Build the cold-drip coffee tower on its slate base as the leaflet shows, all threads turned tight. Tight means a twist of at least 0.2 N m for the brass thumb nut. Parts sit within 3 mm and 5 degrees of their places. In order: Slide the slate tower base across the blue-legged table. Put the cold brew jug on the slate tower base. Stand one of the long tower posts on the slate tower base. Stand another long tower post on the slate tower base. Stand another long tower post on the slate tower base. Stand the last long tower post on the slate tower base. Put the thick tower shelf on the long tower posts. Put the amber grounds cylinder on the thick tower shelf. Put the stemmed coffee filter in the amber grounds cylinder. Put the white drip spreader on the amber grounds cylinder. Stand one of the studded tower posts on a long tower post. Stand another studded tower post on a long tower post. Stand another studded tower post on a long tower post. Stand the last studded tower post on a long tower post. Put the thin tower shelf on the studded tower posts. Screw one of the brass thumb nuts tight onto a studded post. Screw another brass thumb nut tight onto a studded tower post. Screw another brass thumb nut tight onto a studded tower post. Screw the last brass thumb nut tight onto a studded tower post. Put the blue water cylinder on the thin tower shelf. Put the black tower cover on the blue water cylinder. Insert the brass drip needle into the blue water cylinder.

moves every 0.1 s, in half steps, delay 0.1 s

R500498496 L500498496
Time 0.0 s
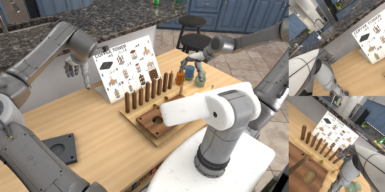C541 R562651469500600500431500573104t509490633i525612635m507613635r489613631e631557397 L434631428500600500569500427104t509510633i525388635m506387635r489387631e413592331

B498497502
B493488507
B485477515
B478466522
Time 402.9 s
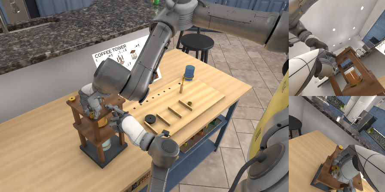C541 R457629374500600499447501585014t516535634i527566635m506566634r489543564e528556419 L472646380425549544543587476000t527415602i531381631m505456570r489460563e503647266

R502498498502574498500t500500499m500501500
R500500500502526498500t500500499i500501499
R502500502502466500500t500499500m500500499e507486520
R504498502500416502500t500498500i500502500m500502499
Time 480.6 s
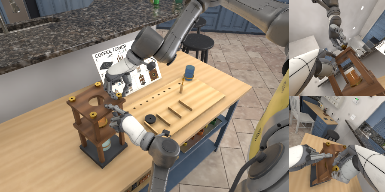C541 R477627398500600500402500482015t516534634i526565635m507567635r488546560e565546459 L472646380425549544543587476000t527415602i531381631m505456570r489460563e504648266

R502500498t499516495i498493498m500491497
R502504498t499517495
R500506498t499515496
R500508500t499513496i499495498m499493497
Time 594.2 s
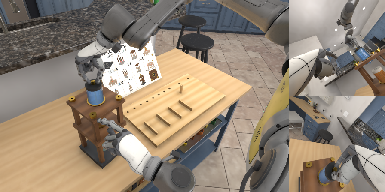C541 R455607397501600500400501496013t515530634i517570635m507548569r489546562e552537447 L474627341425550544543587475000t527415602i531382631m505456570r489460563e505632228

R536446497t499496500i499505500m500499507r500498507 L499498468
R566448492t499495500i500505500m500499505r500499506 L499498468
R590460489t499491500i500508500r500499505e553468530 L501498472
R600474489t498490500i500510500m500500502e555472530 L501496478
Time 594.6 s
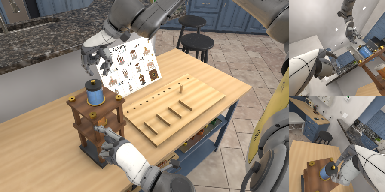C541 R466598395501600500400501496021t514524634i516576635m507547574r489544569e560529451 L473627335425550544543587475000t527415602i531382631m505456570r489460563e505626221

R592484491t498489500i500511500m500500502r500500502e551476526 L500498488
R578488492t498491500i500509500m500500505r500500501 L500500496
R558490494t499495500
R540492495t500499500
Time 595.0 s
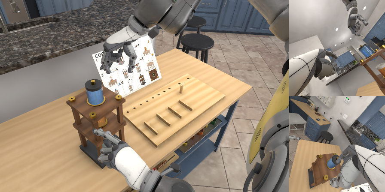C541 R482595393500600500400500496038t512513634i516588635m507547579r489543571e570525456 L473627334425550544543587475000t527415602i531382631m505456570r489460563e505624219

R522496497
R510498498
hold
hold
hold
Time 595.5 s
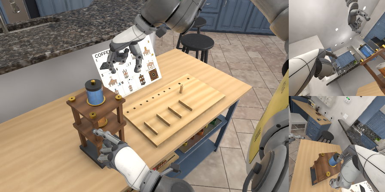C541 R484595393501600500400501496038t512513634i516588635m507547580r489543571e571525457 L473627334425550544543587475000t527415602i531382631m505456570r489460563e505624219

hold
hold
L506498502
hold
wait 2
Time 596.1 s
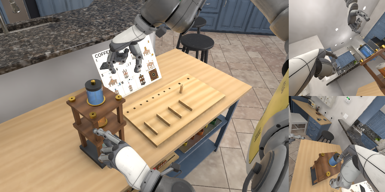C541 R484595393501600500400501496038t512513634i516588635m507547580r489543571e571525457 L473627334425550544543587475000t527415602i531382631m505456570r489460563e506625220

hold
hold
hold
hold
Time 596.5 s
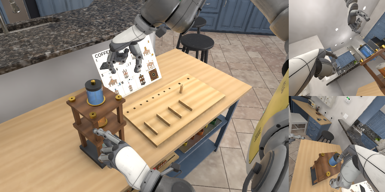C541 R484595393501600500400501496038t512513634i516588635m507547580r489543571e571525457 L473627334425550544543587475000t527415602i531382631m505456570r489460563e506625220

hold
hold
hold
hold
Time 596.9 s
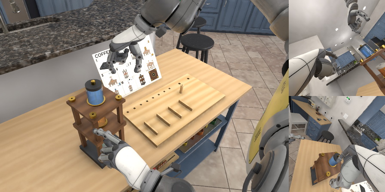C541 R484595393501600500400501496038t512513634i516588635m507547580r489543571e571525457 L473627334425550544543587475000t527415602i531382631m505456570r489460563e506625220

done
